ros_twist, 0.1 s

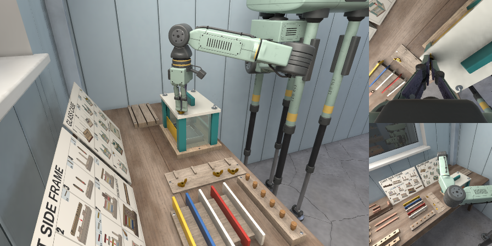R 666 150 935, 0 0 -100, -68 -74 0, 3. Base. Camera 921 868 1252, -31 -84 -45, -94 35 -1

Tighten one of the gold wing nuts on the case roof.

twist: {linear: {x: 0.000, y: 0.000, z: 0.000}, angular: {x: 0.00, y: 0.00, z: 0.00}}
gripper: {position: 0.000}
cmd_vel: {linear: {x: 0.000, y: 0.000}, angular: {z: 0.00}}
